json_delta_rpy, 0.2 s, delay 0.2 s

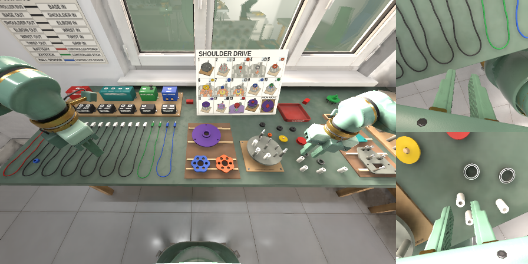R 460 -414 64, -1 0 -100, -31 -95 0, 26. L 416 304 158, 0 0 -100, -52 -85 0, 20. Base. Head 0 51. Camera 212 0 495, 63 0 -78, 0 -100 0

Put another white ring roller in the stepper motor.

{"right": {"position": {"x": -1.5, "y": 1.8, "z": -13.1}}}
